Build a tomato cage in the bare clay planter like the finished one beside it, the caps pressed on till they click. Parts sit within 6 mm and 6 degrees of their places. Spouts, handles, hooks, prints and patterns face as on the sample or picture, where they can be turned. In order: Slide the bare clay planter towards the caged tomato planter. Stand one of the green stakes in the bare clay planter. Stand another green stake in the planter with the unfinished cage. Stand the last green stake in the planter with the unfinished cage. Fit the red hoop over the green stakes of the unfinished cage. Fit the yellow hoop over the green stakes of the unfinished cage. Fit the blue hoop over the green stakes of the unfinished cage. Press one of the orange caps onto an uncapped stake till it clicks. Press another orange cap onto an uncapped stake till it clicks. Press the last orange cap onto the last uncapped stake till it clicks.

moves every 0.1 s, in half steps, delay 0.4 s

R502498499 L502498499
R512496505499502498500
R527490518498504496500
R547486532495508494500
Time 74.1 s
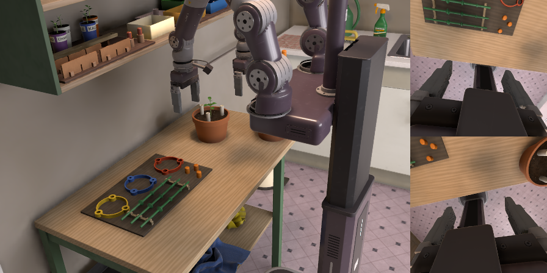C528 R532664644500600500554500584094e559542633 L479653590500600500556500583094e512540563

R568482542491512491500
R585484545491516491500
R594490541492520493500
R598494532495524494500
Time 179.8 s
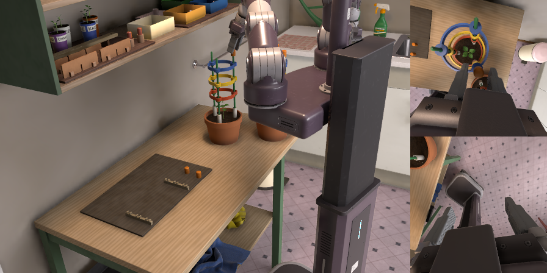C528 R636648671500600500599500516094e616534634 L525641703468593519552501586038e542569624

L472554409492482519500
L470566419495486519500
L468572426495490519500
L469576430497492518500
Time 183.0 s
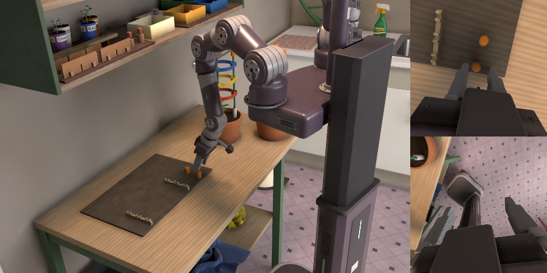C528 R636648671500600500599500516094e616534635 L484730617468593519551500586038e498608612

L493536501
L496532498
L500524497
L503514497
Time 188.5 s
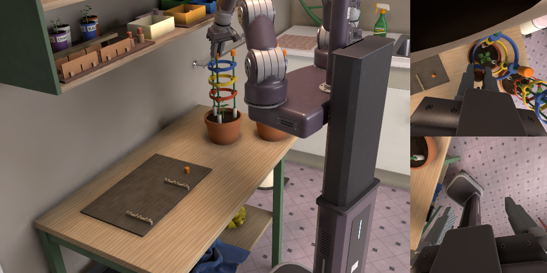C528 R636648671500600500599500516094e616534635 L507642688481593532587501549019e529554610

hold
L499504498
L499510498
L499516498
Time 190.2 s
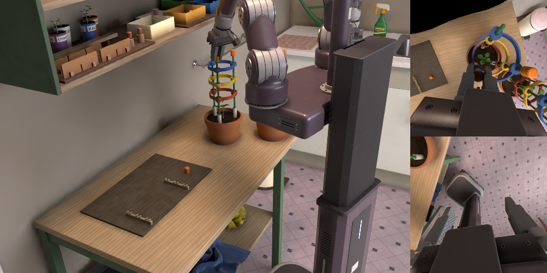C528 R636648671500600500599500516094e616534635 L507644688481592534587500549019e529555611

hold
L499494496
L501478494
L504460489500500497500
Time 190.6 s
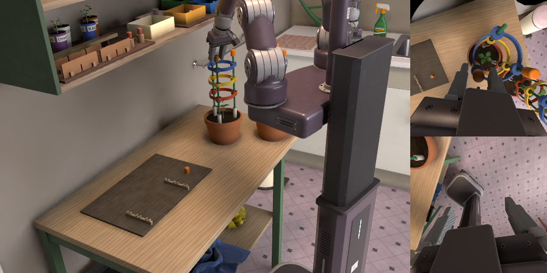C528 R636648671500600500599500516094e616534635 L507645688481593532587500549038e529555611

L512454467501498492500
L516462443501496486500
L513498425502494483500
L506540418503492485500
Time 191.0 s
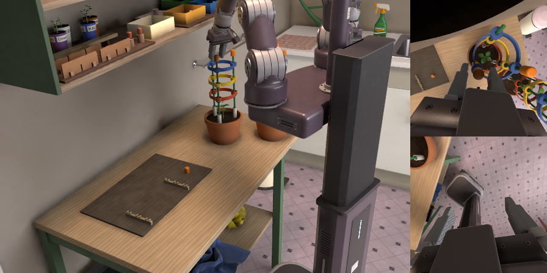C528 R636648671500600500599500516094e616534635 L507642687482593533587500549038e529554610

L493568428505492491500
L480582441506492498500
L474590452508492504500
L472592456511492507500
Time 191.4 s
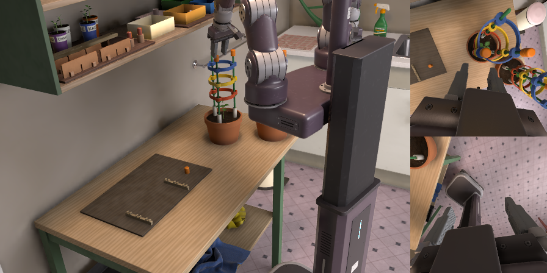C528 R636648671500600500599500516094e616534635 L510637678489594533586492551038e529546601

L469592456510490510500
L465590457510490512500
L460590458510488515500
L460590458513488516500
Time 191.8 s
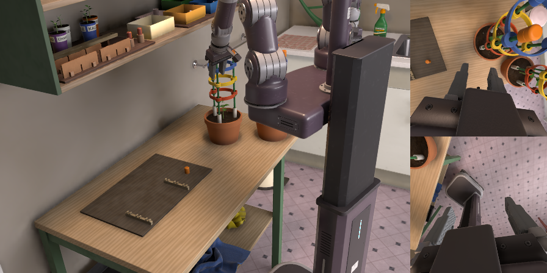C528 R636648671500600500599500516094e616534635 L506656664488592538582487556038e526548600

L460588458513486516500
L459588456511484517500
Re499500498 L461586455512484518500e466598551
L461584452512482518500e465606546
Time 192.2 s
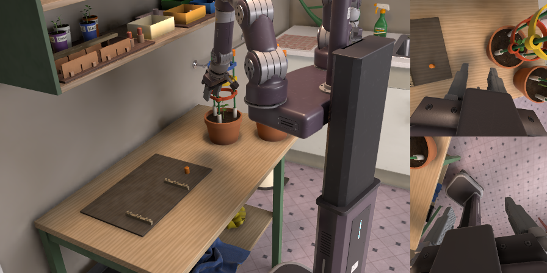C528 R636648671500600500599500516094e616534635 L498676655477587544578490561038e520558607

Re500500500 L460584448511480520500
L460582445511478520500
L461580442511478520500
L464580439511478520500
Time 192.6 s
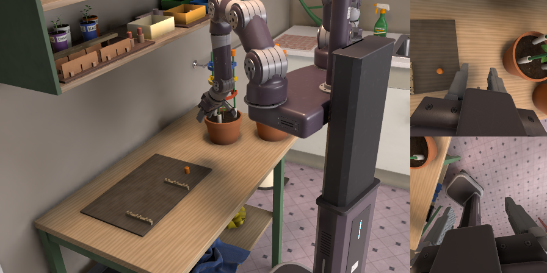C528 R636648671500600500599500516094e616534634 L490695646462579547572493569038e513577615

L465578444508480516500
L467576452506482513500
L475562466503488510500
L484544477502492506500
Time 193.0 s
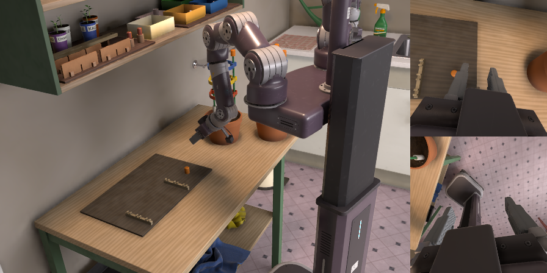C528 R636648671500600500599500516094e616534634 L481712634444569546561497579038e508601619

L492522491
hold
hold
hold
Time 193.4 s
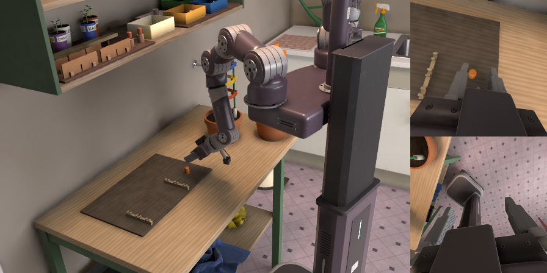C528 R636648671500600500599500516094e616534634 L474727626433562541552500585038e505622615

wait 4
L490512503501500502500
L479526506
L478536505498500501500
L482540507
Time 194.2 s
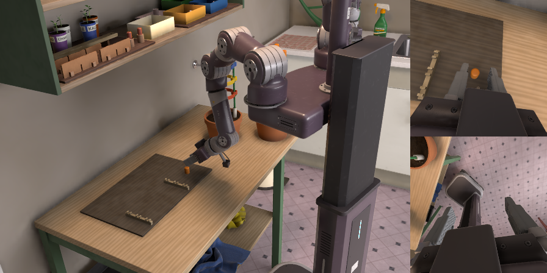C528 R636648671500600500599500516094e616534634 L474729625433562541551499586038e505626614

L491536502
L499526498
L502514496
L502504499
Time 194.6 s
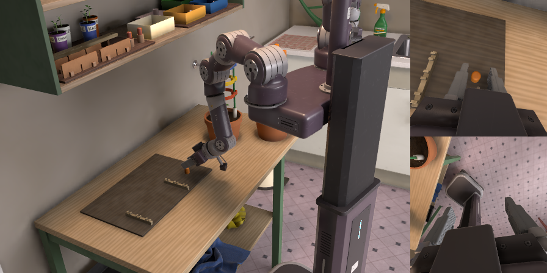C528 R636648671500600500599500516094e616534634 L470734627432561541551500586038e503630612

hold
L500498500500500500491
L500498497
hold
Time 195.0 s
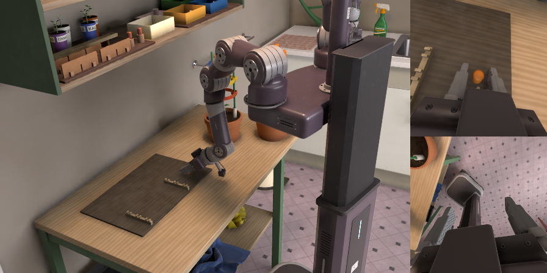C528 R636648671500600500599500516094e616534634 L469740627432561540551500586038e504636611

hold
L499498498502500499471
hold
hold
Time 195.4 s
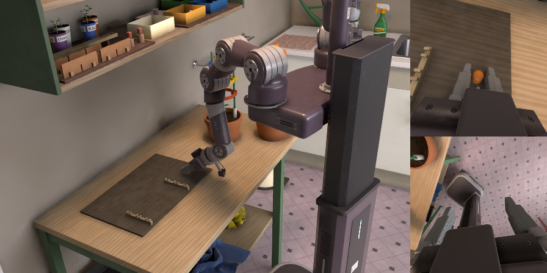C528 R636648671500600500599500516094e616534635 L469740627432561540551501586029e504636611

L502500499
hold
hold
hold
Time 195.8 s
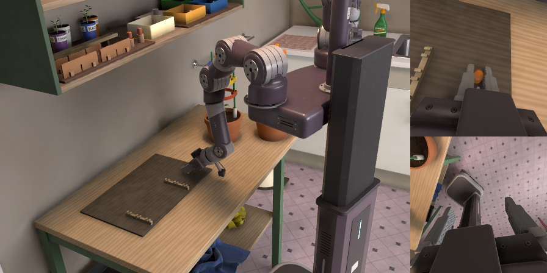C528 R636648671500600500599500516094e616534635 L469740627432561541551500586019e503636611

L500478497
L500456500
L501436504498500501500
L503424513498498504500
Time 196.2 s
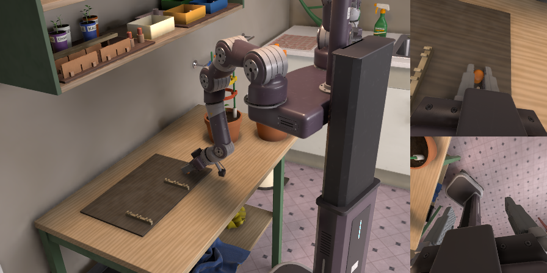C528 R636648671500600500599500516094e616534635 L469740627432561541551500586019e503636611

L507416531499494506500
L511410545499490508500
L514408553500490510500
L516406551502490512500
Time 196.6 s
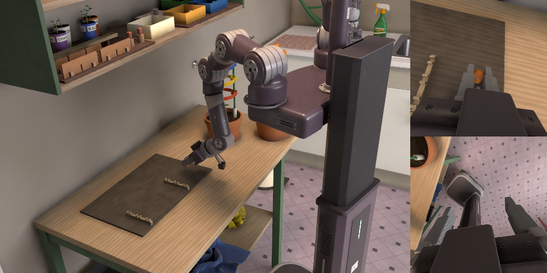C528 R636648671500600500599500516094e616534635 L469732627432562541552500586019e503628613

L513406548503490510500
L512406547502490509500
L512404547502490509500
L513402544505490509500
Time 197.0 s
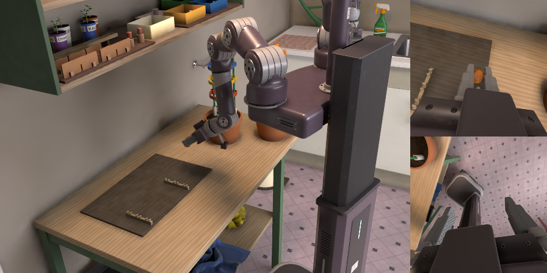C528 R636648671500600500599500516094e616534635 L472711637426557536546504589019e511611620

L513402544506492508500
L514402543506494508500
L516402541506494508500
L514402543508496509500
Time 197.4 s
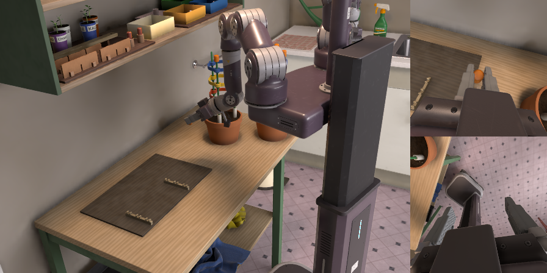C528 R636648671500600500599500516094e616534635 L475691648421552532540505592019e521594624

L515402544509498508500
L518404545509498505500
L521408548508500504500
L523412551508504504500
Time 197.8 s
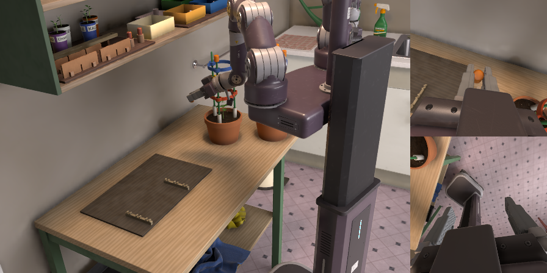C528 R636648671500600500599500516094e616534635 L478670657417546531536502593019e529579622

L525416557507506502500
L529422564504508499500
L534434573502510496500
L537448581498512491500
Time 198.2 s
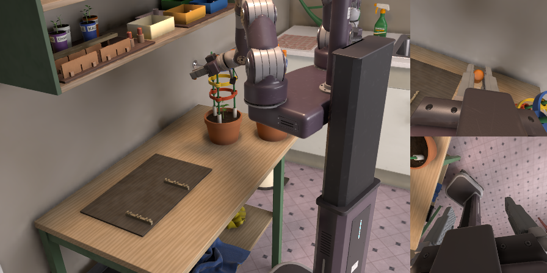C528 R636648671500600500599500516094e616534635 L483650668415541533535498593019e534566618

L538468588494514487500
L539486592489514483500
L538502591485514481500
L534514583485512481500
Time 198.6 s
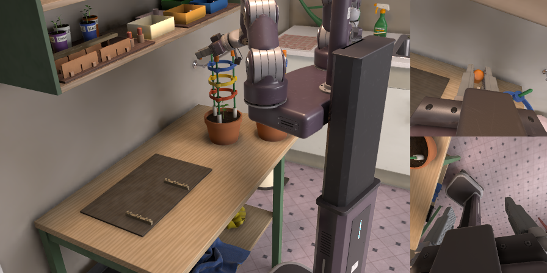C528 R636648671500600500599500516094e616534634 L490635683418542539541495591019e538559615

L525518562489510486500
L516518539492506491500
L507510515496504495500
L500504500
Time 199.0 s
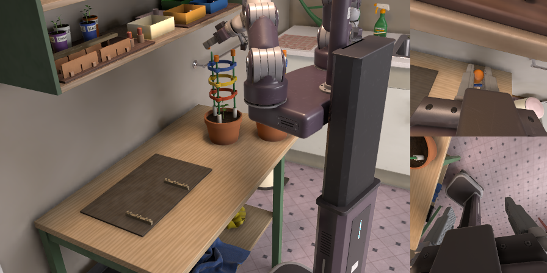C528 R636648671500600500599500516094e616534634 L498633703427555541548498587019e540562619

L498500494500500500500
hold
L499500498
L497508503497500500500
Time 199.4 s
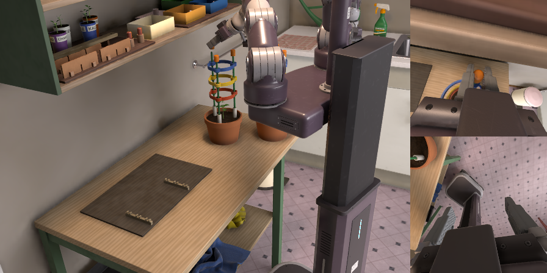C528 R636648671500600500599500516094e616534634 L502636711433561541552500585019e540570625

L495516504
L496518501499500498500
L499516498
L499514496
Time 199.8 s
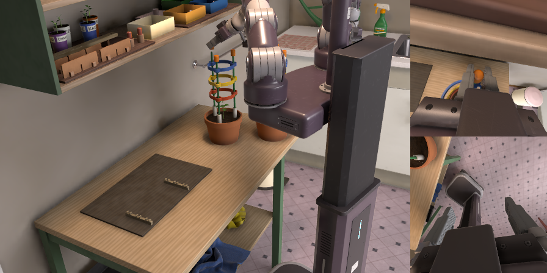C528 R636648671500600500599500516094e616534634 L501637711433562541552500586019e540570625

L501512494
hold
hold
hold
